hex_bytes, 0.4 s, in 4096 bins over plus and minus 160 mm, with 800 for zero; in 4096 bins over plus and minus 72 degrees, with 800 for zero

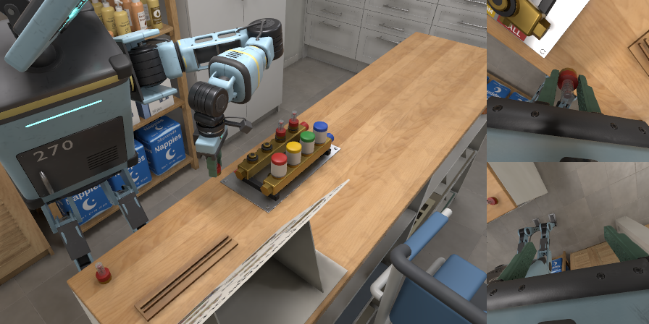R -647 419 370, 0 100 0, -80 0 -59, 110. L -95 657 744, -1 100 0, -25 0 -97, 29. Base. Camera 763, -2 65 76, 100 3 0

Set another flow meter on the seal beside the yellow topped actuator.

800800800800800800000A0851B749805800625FFF800800800
